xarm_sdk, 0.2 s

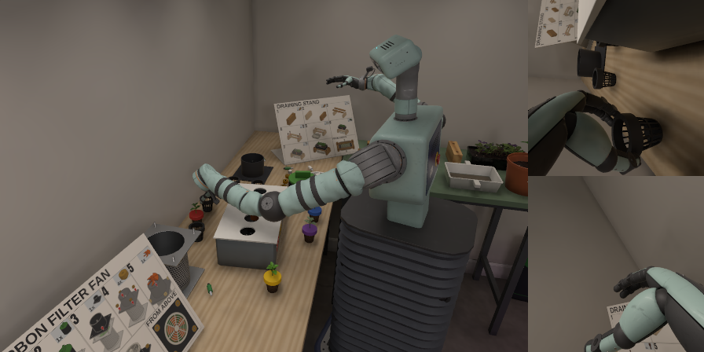R 446 -473 384, 61 77 -15, 79 -61 5, 71, tips 13 -3 104, 18 81 105, 3 82 105. L 679 190 62, 53 1 -85, -1 100 1, 49, tips 12 -10 104, 20 -71 105, 5 -71 105. Base. Camera -148 1176 829, 44 -76 -47, -87 -50 -1
right.set_servo_cartesian([445.7, -473.1, 383.6, 161.6, -80.6, 70.3])
right.set_gripper_position(753)
right.move_thumb(12.9, -2.6, 104.4)
right.move_index(17.7, 81.1, 105.3)
right.move_middle(3.5, 81.7, 105.2)
left.set_servo_cartesian([679.4, 189.7, 62.4, 179.4, 32.0, 180.0])
left.set_gripper_position(512)
left.move_thumb(12.5, -9.7, 104.4)
left.move_index(20.2, -70.8, 105.4)
left.move_middle(5.4, -70.9, 105.2)
base.move(0.0, 0.0, 0.0)

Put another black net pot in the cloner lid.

right.set_servo_cartesian([457.7, -452.6, 369.3, 165.9, -79.2, 67.0])
right.move_thumb(12.9, -2.8, 104.4)
right.move_index(17.7, 81.2, 105.3)
right.move_middle(3.4, 82.3, 105.2)
left.set_servo_cartesian([669.1, 190.3, 86.8, 179.8, 32.1, 183.2])
left.set_gripper_position(350)
left.move_thumb(12.7, -19.8, 103.4)
left.move_index(20.0, -64.4, 105.3)
left.move_middle(5.3, -64.4, 104.4)
base.move(-0.1, 0.0, 0.0)
